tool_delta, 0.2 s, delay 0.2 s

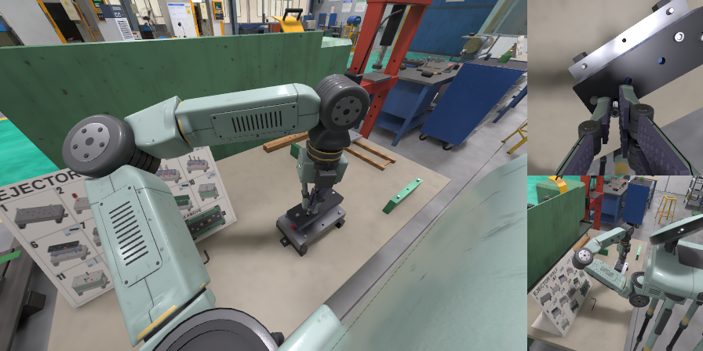R 115 346 279, 0 100 0, 100 0 3, 8. Base. Camera 504, 0 67 74, 100 0 0

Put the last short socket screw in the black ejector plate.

R500501513500498501498 B500500500
